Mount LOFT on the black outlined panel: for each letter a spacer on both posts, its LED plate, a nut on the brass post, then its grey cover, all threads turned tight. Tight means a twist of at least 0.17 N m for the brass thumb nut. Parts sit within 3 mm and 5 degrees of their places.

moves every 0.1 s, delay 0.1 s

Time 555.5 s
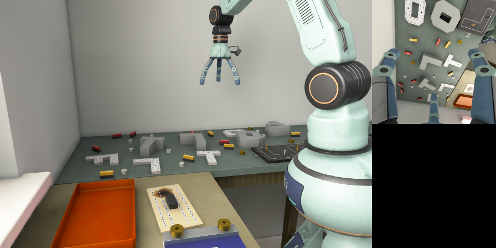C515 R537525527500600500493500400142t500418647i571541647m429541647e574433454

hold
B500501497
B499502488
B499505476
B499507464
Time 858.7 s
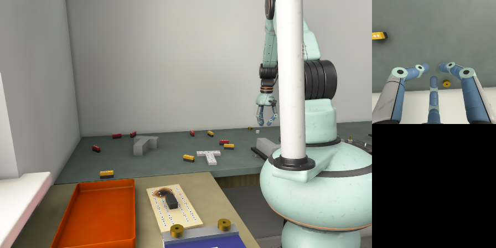C515 R596582568501600500408501540026t500479646i518510646m482510647e585457510

R493511504
R499506501
R500502500500500500500
hold
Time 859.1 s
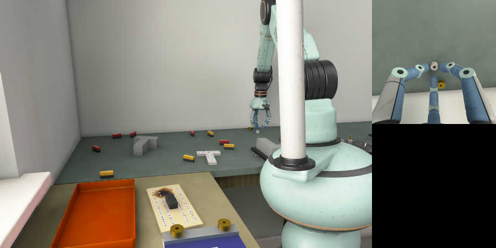C515 R593586570500600500409500541026t500479646i518510646m482510647e585459512

hold
R501507500
R501514500
R500514500
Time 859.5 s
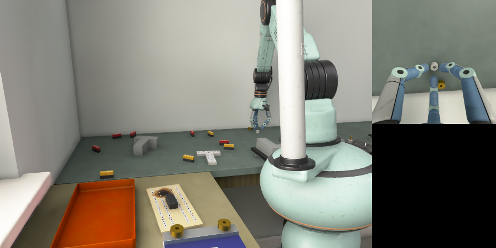C515 R593588570500600500409500541026t500479646i518510646m482510647e585461513

R500509500
R500504500
hold
hold
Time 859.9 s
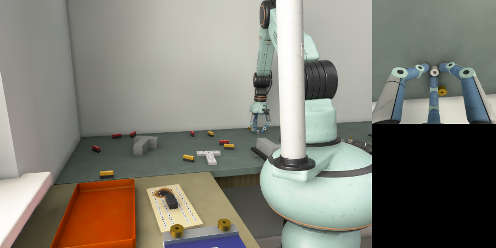C515 R593592570500600500409500541026t500479646i518510646m482510647e585462514

Rt500504501i497498501m505498500
hold
Rt500505500i496498500m505497500
Rt500503499i497498499m503498499
Rt500507497i492495496m508495496
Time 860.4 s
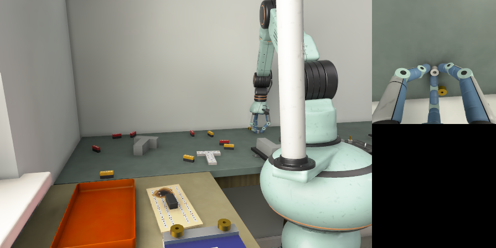C515 R593591570501600500409500541017t500484647i515509647m487508647e585462514

Rt500511495i487493493m512493493
R500499500t500511495i487492493m513493493
R500498500
R500493499
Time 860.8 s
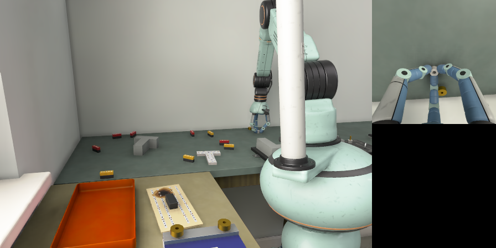C515 R593591570500600500409500541012t500486646i513508646m489507646e585462514

R501484499m511493494
R506475496
R514470491
R523470484
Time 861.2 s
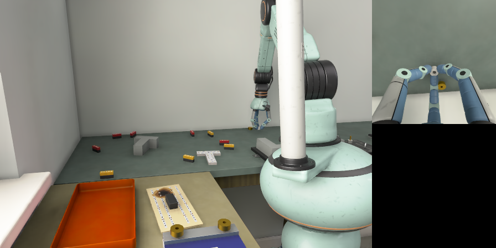C515 R595583569500600500409500541012t500486646i513507646m489507646e586455508

R532476477t500509496i489493494m510493494
R538484473
R540492471
R541497471
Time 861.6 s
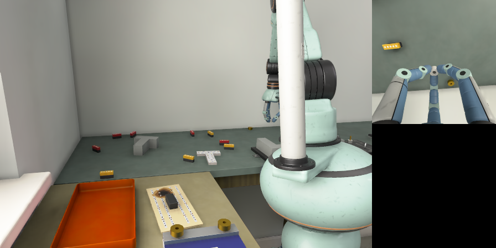C515 R609574558500600501409500541012t500486646i513507646m488506646e593447500

R542498470m510494495
R541500470t500509496i490494495
R542500470
R542500470
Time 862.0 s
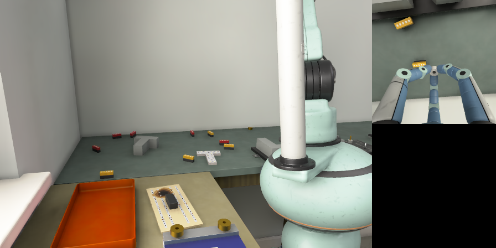C515 R627574545500600501409500541012t500486646i513508646m488507646e601444495

R542500470t500508496m509495495
R541500471i491494495m508495495
R542501470t500507497
R542501470m508495496
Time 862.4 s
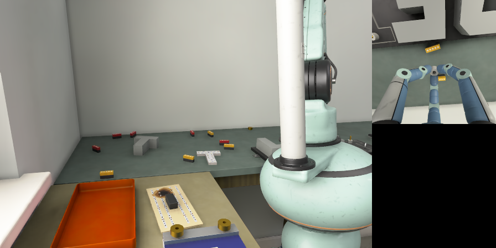C515 R646573532500600501409500541012t500486646i513508646m489507646e610443490

R543500470
R543500470
R542501471
R541503471
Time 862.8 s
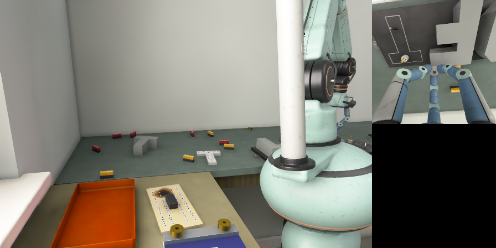C515 R664574518500600500409500541012t500486646i513507646m488507646e621443485

R540505471i492495496m507495496
R537508473
R530512479
R520513486m507496496
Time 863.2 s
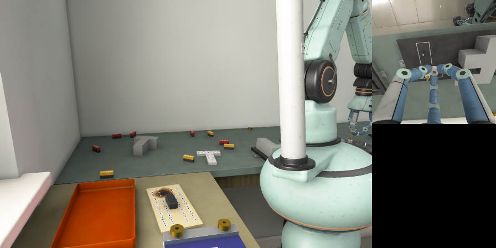C515 R681577506500600500409500541012t500486646i513508646m488507646e632447481

R510512492
R504508497
R501504500
hold
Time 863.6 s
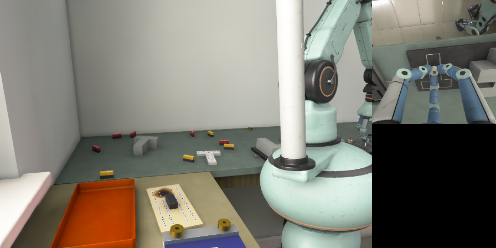C515 R685581503500600500409500541012t500486646i513508646m488507646e636449481

hold
hold
R500502500
R500503501
R500504501
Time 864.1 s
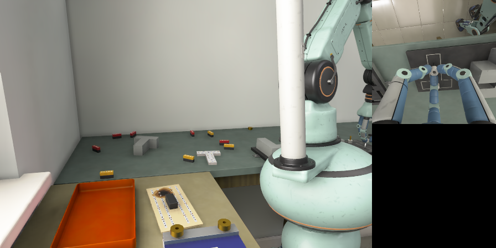C515 R685582503500600500409500541012t500486646i513508646m488507646e636450482

R500505501
R500506500
R500507500
R499510500
